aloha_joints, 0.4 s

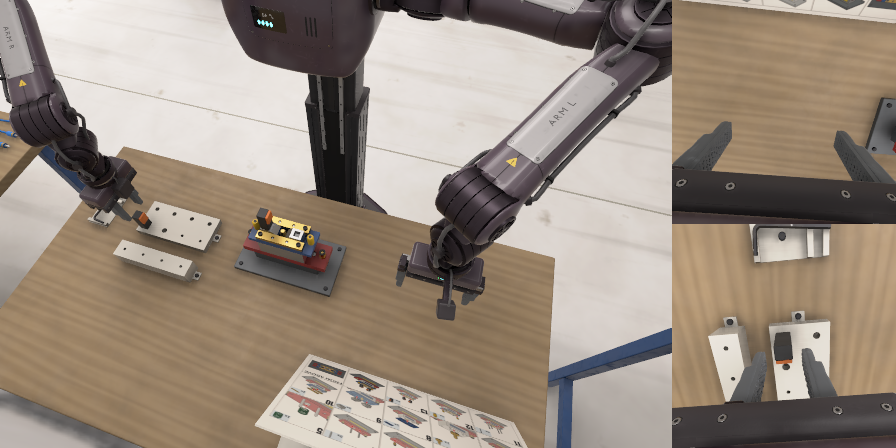R joints 94 66 -123 106 -61 -6 38, 408 -337 98, 0 0 -100, -100 0 0, 37. L joints 111 69 -129 108 -70 2 -53, 423 360 172, 0 0 -100, 1 -100 0, 110. Torso joints 871. Base. Camera 709 287 857, -46 -18 -87, -31 95 -3
[1.946, 1.202, -2.250, 1.878, -1.218, 0.028, -0.929, 1.00, 1.639, 1.150, -2.142, 1.845, -1.071, -0.107, 0.656, 0.34, 0.871, 0.000, 0.000, 0.000]

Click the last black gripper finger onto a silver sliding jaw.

[1.946, 1.202, -2.250, 1.877, -1.217, 0.028, -0.929, 1.00, 1.617, 1.137, -2.144, 1.829, -1.049, -0.113, 0.653, 0.34, 0.871, 0.000, 0.000, 0.000]
